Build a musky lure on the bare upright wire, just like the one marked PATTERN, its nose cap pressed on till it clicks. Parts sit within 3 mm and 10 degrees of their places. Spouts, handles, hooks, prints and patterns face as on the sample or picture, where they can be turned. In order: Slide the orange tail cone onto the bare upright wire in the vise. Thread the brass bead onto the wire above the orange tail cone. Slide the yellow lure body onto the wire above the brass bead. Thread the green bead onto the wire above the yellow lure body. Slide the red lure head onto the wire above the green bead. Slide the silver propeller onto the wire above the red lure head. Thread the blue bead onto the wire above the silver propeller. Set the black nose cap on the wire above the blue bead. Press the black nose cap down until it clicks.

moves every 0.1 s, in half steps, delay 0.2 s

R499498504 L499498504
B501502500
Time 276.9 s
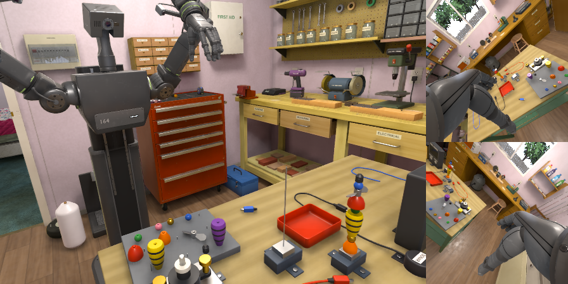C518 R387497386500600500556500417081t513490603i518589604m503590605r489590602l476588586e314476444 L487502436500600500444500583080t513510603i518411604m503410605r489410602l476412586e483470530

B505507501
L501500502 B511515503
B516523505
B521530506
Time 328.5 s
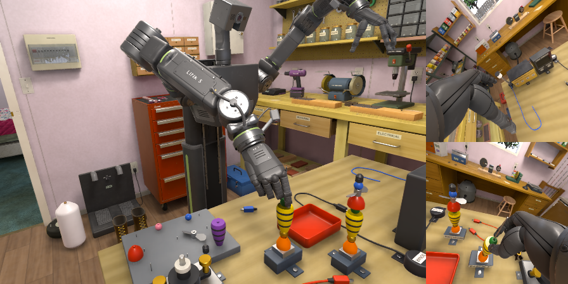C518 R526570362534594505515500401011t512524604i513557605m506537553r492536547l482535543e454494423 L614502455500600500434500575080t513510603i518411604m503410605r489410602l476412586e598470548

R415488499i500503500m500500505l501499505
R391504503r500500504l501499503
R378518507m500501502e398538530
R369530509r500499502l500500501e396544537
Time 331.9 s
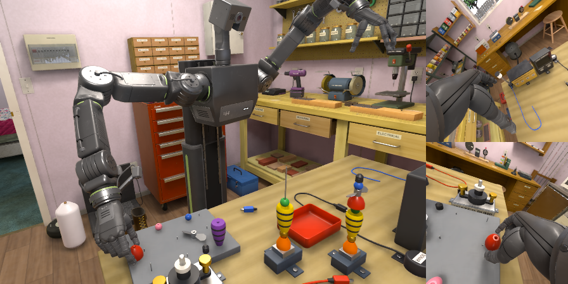C518 R448600365534594505515500401027t513512604i513567605m506536562r492534555l482533550e408518445 L614502455500600500434500575080t513510603i518411604m503410605r489410602l476412586e598470548

hold
Rt500505500i500495500
hold
Rt500505500i500495500
Rt500504500i500495500
Rt500504500i500495500
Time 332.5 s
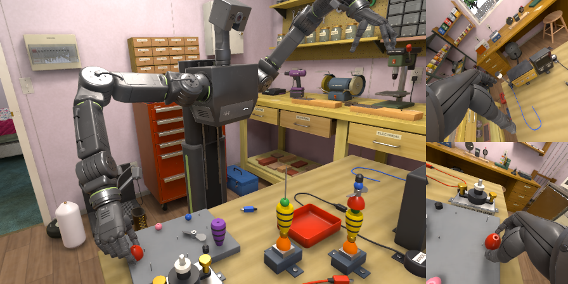C518 R448600365534594505515500401023t513515604i513564605m506536562r492534555l482533550e408518445 L614502455500600500434500575080t513510603i518411604m503410605r489410602l476412586e598470548

Ri500495500
Rt500499500i500499500
Rt500504499i500495499
Rt500509498i501491498m500500498r500500498l500500498
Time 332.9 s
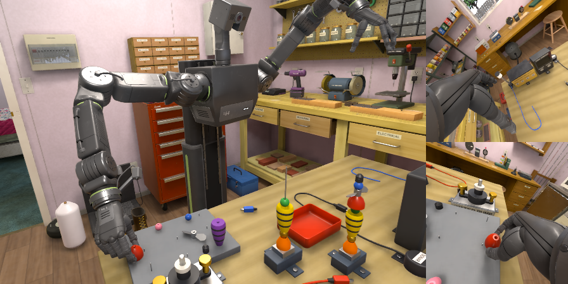C518 R448600365534594505515500401017t513518605i513559606m506536562r492534555l482533550e408518445 L614502455500600500434500575080t513510603i518411604m503410605r489410602l476412586e598470548

Rt501513497i502489497m500500497l501500498
R501488504r500500497
R503470503t501512498i501488497m500500497l501501498
R516448502m500500497r500500498
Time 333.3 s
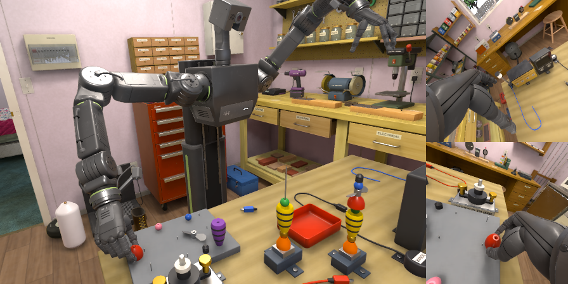C518 R448600365534594505515500401016t512519604i513558605m506536561r492534554l482533548e408518445 L614502455500600500434500575080t513510603i518411604m503410605r489410602l476412586e598470548

R541428501500498500500r500500498l500500498
R568414500m500500497r500500498l500500498
R587406500500496500500
R600404499500496500500m500500497r500500498l500500498e532442484
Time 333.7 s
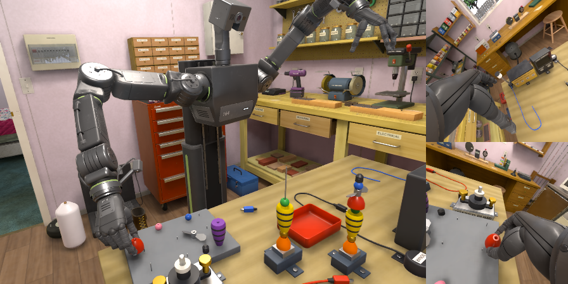C518 R450594365534594505515500401015t512519604i512558605m506537557r492534552l483534546e408514446 L614502455500600500434500575080t513510603i518411604m503410605r489410602l476412586e598470548

R606404499500496500500e534448483
R609404497500496500500e535456481
R608404499501494498500m500501499r500501498l500501499e531470480
R608402499499494498500
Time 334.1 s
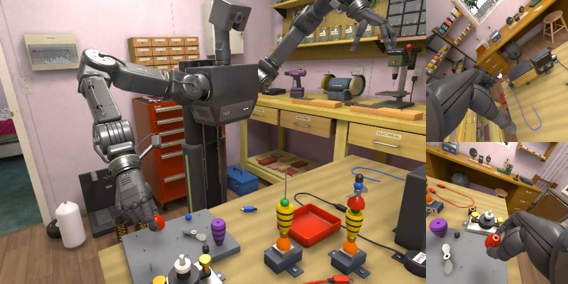C518 R464579365533594506517500401015t512519604i512558605m506537554r492534549l482533544e412505444 L614502455500600500434500575080t513510603i518411604m503410605r489410602l476412586e598470548

R608404499499494498500
R609406497
R611408498499496498500e551472467
R613412496499496498500r499501499l500501499e564460466
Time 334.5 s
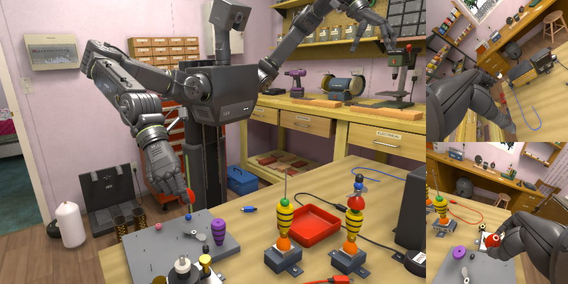C518 R481565364533594507520500402016t512519604i512558605m506537553r492535548l482534543e418500441 L614502455500600500434500575080t513510603i518411604m503410605r489410602l476412586e598470548

R619416498499494498500
R623430499
R623448499
R616470499
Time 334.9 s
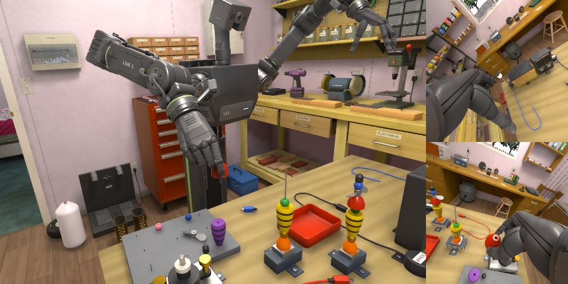C518 R498551363533594507522500402016t512519604i512558605m506537553r491535547l482535543e426494436 L614502455500600500434500575080t513510603i518411604m503410605r489410602l476412586e598470548

R606488501501498498500
R589502500
R573512500
R552516500
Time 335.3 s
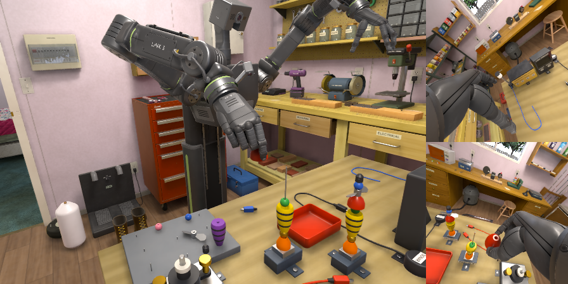C518 R516545362533594508523500403016t512519604i512558605m506537553r491535547l482535542e441487431 L614502455500600500434500575080t513510603i518411604m503410605r489410602l476412586e598470548

R531514502
R512510503498500499500
R503504503
hold
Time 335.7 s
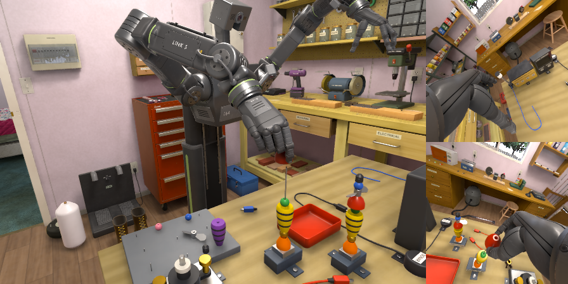C518 R526547362533594508524500403016t512519604i512558605m506537553r491535547l482535542e450486428 L614502455500600500434500575080t513510603i518411604m503410605r489410602l476412586e598470548

hold
hold
R500502500
R500506500
R500512500
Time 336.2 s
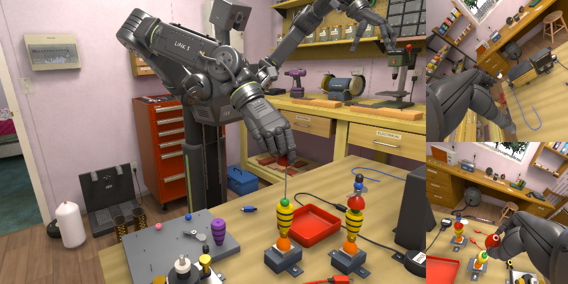C518 R527548362533594508524499403016t512519604i512558605m506537553r491535547l482535542e450486428 L614502455500600500434500575080t513510603i518411604m503410605r489410602l476412586e598470548

R499520502
R499534502
R499548502
R499566502e517520482
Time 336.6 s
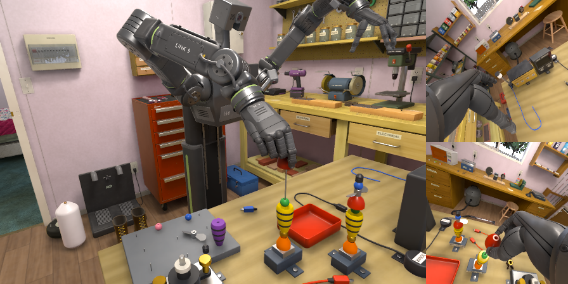C518 R527550362533594508524499403016t512519604i512558605m506537553r491535547l482535542e451486428 L614502455500600500434500575080t513510603i518411604m503410605r489410602l476412586e598470548

R499578504e519526478
R499570504
R499554504
R499530504
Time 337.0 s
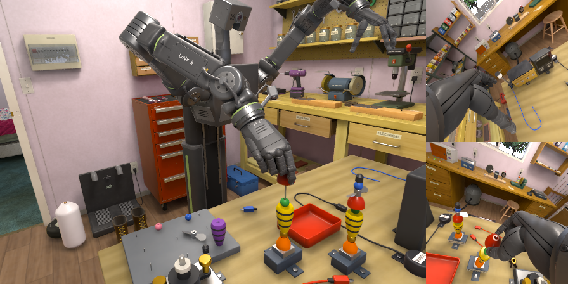C518 R527559362533594508524499403016t512519604i512558605m506537553r491535547l482535542e453489426 L614502455500600500434500575080t513510603i518411604m503410605r489410602l476412586e598470548

R499514504
hold
hold
hold
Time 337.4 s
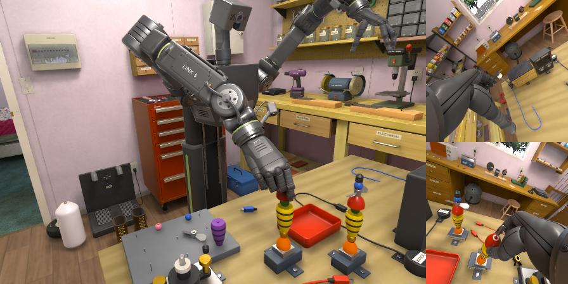C518 R527566362533594508524500403016t512519604i512558605m506537553r491535547l482535542e455490424 L614502455500600500434500575080t513510603i518411604m503410605r489410602l476412586e598470548

Rt501509498i502492498r500501500
Rt500503500i500497500r500501500
Rt500499500i500501500r500499500
Rt500499500r500499500
Rt500498500i500502500
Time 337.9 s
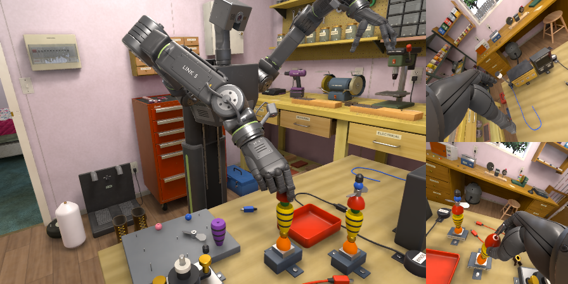C518 R527566362533594508524499403016t513519604i513558605m506537553r491536547l482535542e455490424 L614502455500600500434500575080t513510603i518411604m503410605r489410602l476412586e598470548

Rt500498500i500502500
Rt500494500i500506500m500500501r500500501l500500501
Rt500495500i500506500m500499505r500499503l501498502
Rm500499506r500499506l500499503
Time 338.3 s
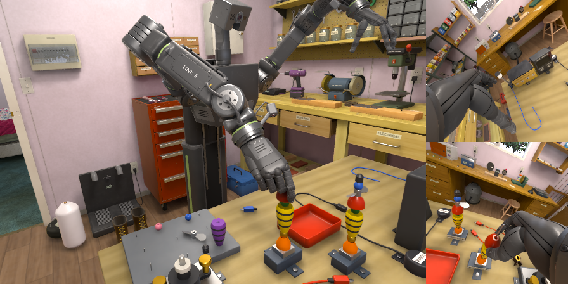C518 R527566362533594508524499403019t512517605i512560605m506537553r491535547l482535542e455490424 L614502455500600500434500575080t513510603i518411604m503410605r489410602l476412586e598470548

Rm500499506l501498505
R498496501m500500505
R485490500r500500502l500500503
R469482498r500500502l500500501
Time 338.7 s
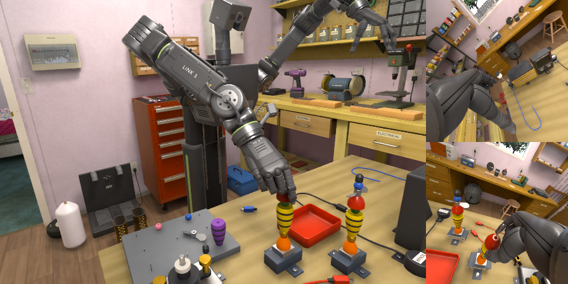C518 R527566362533594508524499403026t512512605i512566605m506536559r492534552l482534546e455490424 L614502455500600500434500575080t513510603i518411604m503410605r489410602l476412586e598470548

R443486505500506500500l500500502
R421496513500512500500r500500502
R407516528500524500500
R404532539500532500500
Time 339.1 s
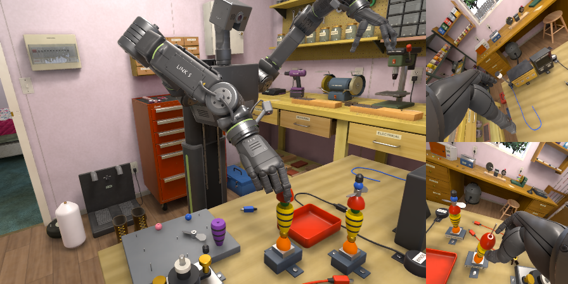C518 R523565361533594507523499403027t512512605i512566605m506536562r492534554l482533549e451491425 L614502455500600500434500575080t513510603i518411604m503410605r489410602l476412586e598470548

R408540545502540501500
R412542546500542500500e432524520
R417542543500544500500
R419542544500544500500
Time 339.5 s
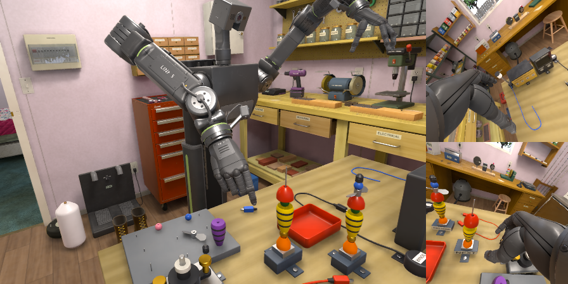C518 R508568365534594503509500400027t512512605i512566605m506536562r492534556l482533550e441489430 L614502455500600500434500575080t513510603i518411604m503410605r489410602l476412586e598470548

R421542544500544500500
R421542544500544500500e449534519
R418544548499544502500e457526521
R414548549499544502500e463520521
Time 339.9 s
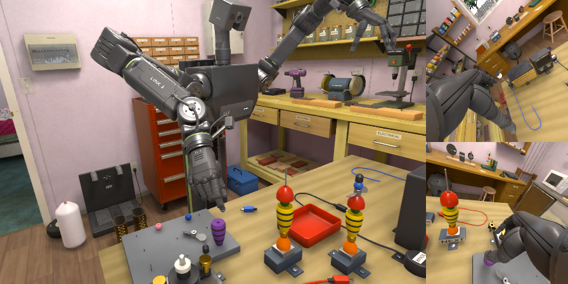C518 R495575371534594495485500401027t512512605i512566605m506536562r492534556l482533550e429495433 L614502455500600500434500575080t513510603i518411604m503410605r489410602l476412586e598470548

R414556547499538502500e468518518
R422560541500528500500e476518512
R442558529500518500500
R465546519
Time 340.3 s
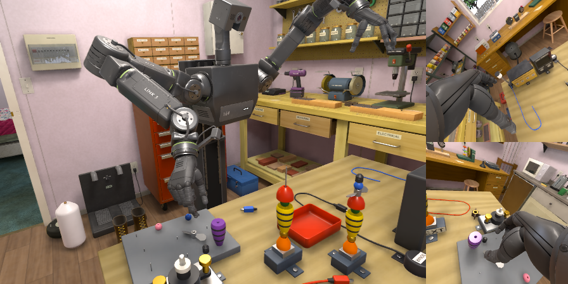C518 R482583378532594487463500407027t512512605i512566605m506536562r492534556l482533550e422499436 L614502455500600500434500575080t513510603i518411604m503410605r489410602l476412586e598470548

R484530512
hold
hold
hold
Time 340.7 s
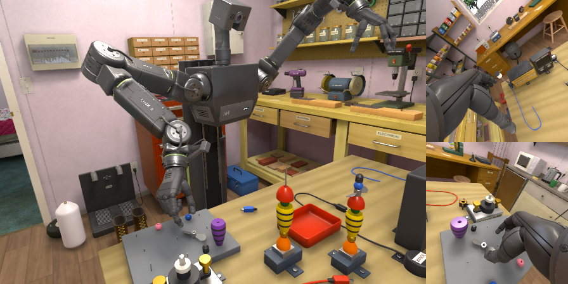C518 R475591381531594484456500410027t512512605i512566605m506536562r492534556l482533550e420502437 L614502455500600500434500575080t513510603i518411604m503410605r489410602l476412586e598470548

R499498502
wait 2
R507506498t500505500i500495500
R514514496501500502500
R519520493t500505500i500495500
